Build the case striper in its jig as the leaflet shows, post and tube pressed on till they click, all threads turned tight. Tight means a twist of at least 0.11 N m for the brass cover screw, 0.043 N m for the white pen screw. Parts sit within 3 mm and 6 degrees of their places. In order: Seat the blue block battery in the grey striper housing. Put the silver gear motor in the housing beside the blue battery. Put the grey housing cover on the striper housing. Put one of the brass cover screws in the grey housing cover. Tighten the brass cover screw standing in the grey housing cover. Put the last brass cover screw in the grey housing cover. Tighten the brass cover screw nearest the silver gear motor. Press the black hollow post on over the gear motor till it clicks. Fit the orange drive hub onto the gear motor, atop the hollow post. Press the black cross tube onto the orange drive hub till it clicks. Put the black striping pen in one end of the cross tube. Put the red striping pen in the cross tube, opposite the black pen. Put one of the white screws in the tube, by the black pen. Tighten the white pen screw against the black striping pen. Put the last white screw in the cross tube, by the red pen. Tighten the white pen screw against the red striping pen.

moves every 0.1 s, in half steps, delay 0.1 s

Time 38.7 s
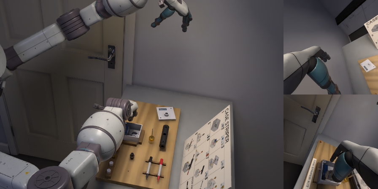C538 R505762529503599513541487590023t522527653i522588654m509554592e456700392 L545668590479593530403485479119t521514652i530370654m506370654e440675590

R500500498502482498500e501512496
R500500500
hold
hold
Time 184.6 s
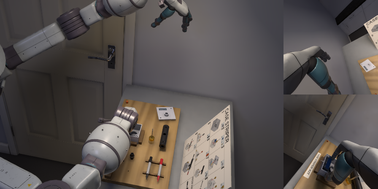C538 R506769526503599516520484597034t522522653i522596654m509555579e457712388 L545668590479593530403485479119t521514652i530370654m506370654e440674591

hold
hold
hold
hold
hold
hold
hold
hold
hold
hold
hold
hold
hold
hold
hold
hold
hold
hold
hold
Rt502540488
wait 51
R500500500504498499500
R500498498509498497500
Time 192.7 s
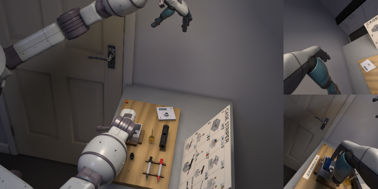C538 R505768525506595531520469593032t522523653i522596654m509555579e453719382 L545668590479593530403485479119t521514652i530370654m506370654e440674591

R496500501508498499500
R496500501506500499500
R494502501504500499500
hold
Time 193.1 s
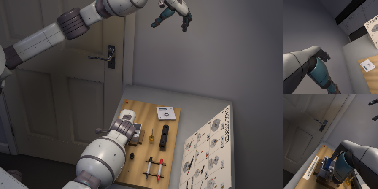C538 R505767525507594535520465591032t521523653i521596654m509555579e451720380 L545668590479593530403485479119t521514652i530370654m506370654e440674591

R493502503
hold
hold
hold
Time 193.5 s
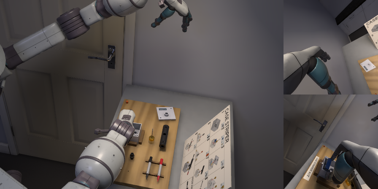C538 R505767525507593535520464591032t520523653i521596654m509555579e451720379 L545668590479593530403485479119t521514652i530370654m506370654e440674591

R495502503500498500500
Rt505538489
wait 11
Rt506539489
hold
hold
hold
hold
hold
hold
hold
Ri506463491
hold
hold
hold
R495504503
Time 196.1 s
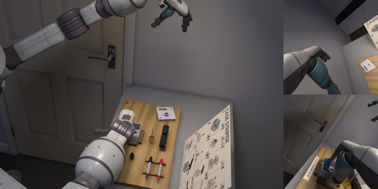C538 R505767525508593536520463591032t521523653i522596654m509555579e451720379 L545668590479593530403485479119t521514652i530370654m506370654e440674591

hold
hold
hold
hold
Rt506539488
hold
hold
hold
hold
hold
Rt507539488
hold
hold
R495504503
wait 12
Ri505463490
hold
Rt507539489
hold
hold
hold
hold
hold
hold
hold
hold
Rt508539489
hold
hold
hold
R497504504
hold
R498504502
R500504502
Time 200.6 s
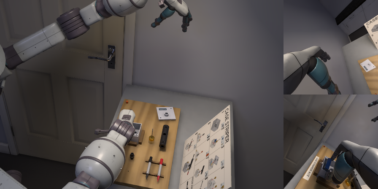C538 R505767525508593536519464591032t522523653i521596654m509555579e451721379 L545668590479593530403485479119t521514652i530370654m506370654e440674591

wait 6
Rt504526494i503475495
Rt501506499i501494499
Rt500499500i500501500
hold
Rt501500500
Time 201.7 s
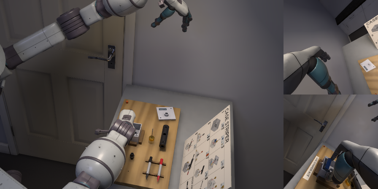C538 R505767525507593536519464591035t521521653i521597654m509555579e451721379 L545668590479593530403485479119t521514652i530370654m506370654e440674591

R500504502t501500500i500501500
Rt501497500i500503500
Rt501494500i501505500m500499505
Rt500494500i501505500m500498509
Rt499498500m500498509
